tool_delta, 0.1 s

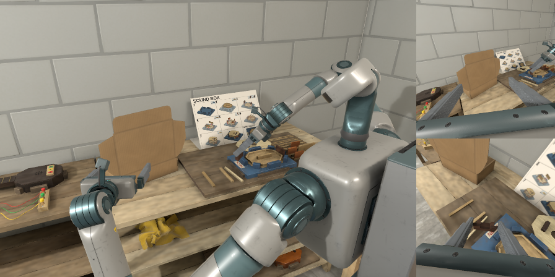R 133 595 1182, -58 76 29, 45 0 90, 68. L -259 449 777, 1 17 99, 100 -3 -1, 128. Base. Camera 737, -1 41 91, 100 2 0

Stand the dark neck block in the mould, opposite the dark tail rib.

R497517498516500483490 L500500500500500500500 B500500500
